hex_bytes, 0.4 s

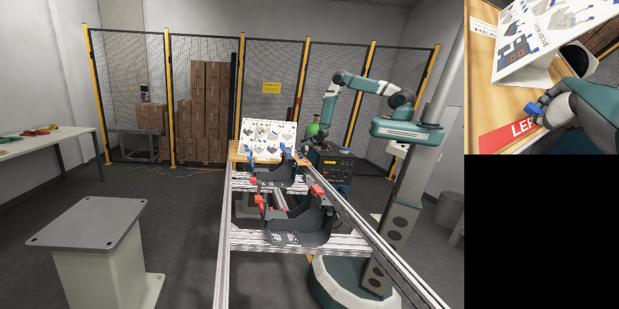R 566 483 1402, -5 100 -4, -59 0 81, 11, tips 15 33 125, 21 59 126, 4 60 126. Base. Camera 517, 2 34 94, 100 -5 0

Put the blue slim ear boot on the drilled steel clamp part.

8048007C8800800800FFF8178E97AA7F67A07D28007AC7DF800800800
